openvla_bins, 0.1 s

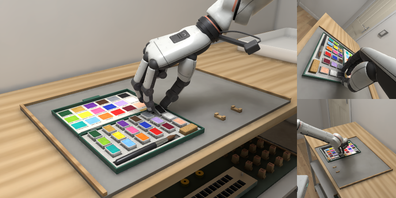R 22 7 710, -23 81 53, -94 -3 -35, 15, tips 22 49 176, 34 86 179, 9 84 177, -14 60 84, -31 58 76. Base. Camera 339, -1 -91 -41

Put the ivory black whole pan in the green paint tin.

128 128 128 128 128 128 39 128 128 128 128 129 129 128 128 128 128 128 128 128 128 128 128 128 128
